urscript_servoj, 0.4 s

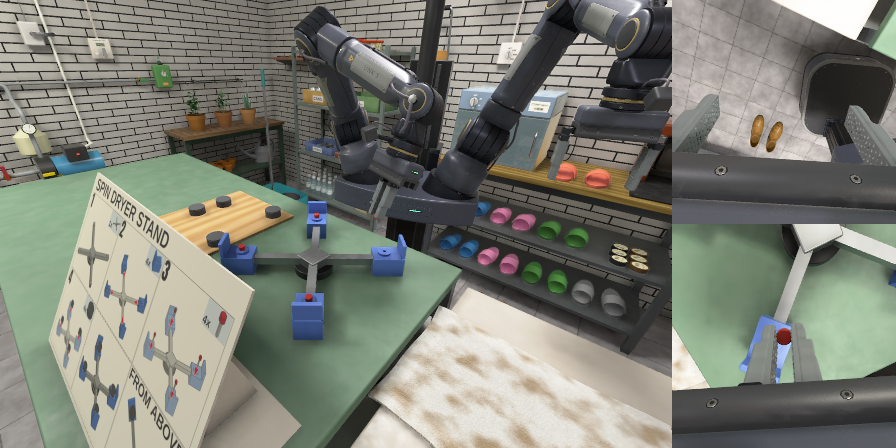R joints -19 48 32 91 -61 76 115, 466 16 966, 26 -23 -94, -65 -76 0, 12. L joints 0 1 -16 99 -20 75 -13, 361 384 1067, 0 0 -100, 0 -100 0, 110. Torso joints 503. Base. Camera 1032 157 1250, -81 -34 -48, -39 92 2
servoj([-0.3246, 0.8430, 0.5649, 1.5956, -1.0621, 1.3217, 2.0096]) # right
rq_move(227) # right
servoj([0.0077, 0.0142, -0.2861, 1.7276, -0.3436, 1.3100, -0.2192]) # left
rq_move(0) # left
set_torso([0.503])
set_base([0.000, 0.000, 0.0000])

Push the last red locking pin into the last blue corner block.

servoj([-0.3810, 0.9571, 0.5174, 1.5484, -1.0938, 1.2822, 2.0815]) # right
rq_move(255) # right
servoj([0.0078, 0.0140, -0.2862, 1.7276, -0.3428, 1.3106, -0.2196]) # left
set_base([0.000, 0.000, 0.0002])
